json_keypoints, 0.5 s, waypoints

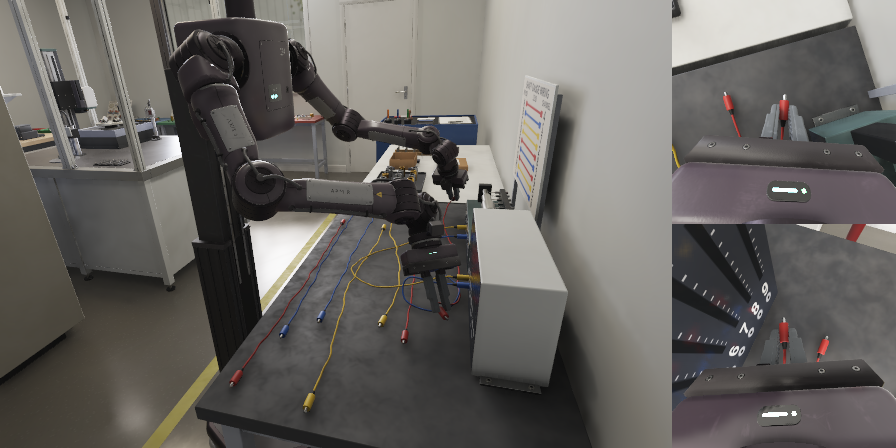R 570 -273 78, 29 -55 -79, -88 -47 0, 13. L 589 422 79, 19 47 -86, 93 -37 0, 13. Base. Camera 574 -964 551, -28 88 -39, 96 28 -5
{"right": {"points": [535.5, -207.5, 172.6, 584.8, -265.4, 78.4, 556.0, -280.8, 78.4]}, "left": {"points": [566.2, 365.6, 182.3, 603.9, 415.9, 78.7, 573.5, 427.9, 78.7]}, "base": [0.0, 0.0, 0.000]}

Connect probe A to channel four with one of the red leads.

{"right": {"points": [497.8, -156.2, 173.1, 565.6, -187.6, 78.6, 554.8, -204.7, 78.7]}, "left": {"points": [520.3, 334.3, 182.9, 574.8, 361.1, 79.0, 563.2, 377.4, 79.0]}, "base": [0.1, 0.0, 0.000]}
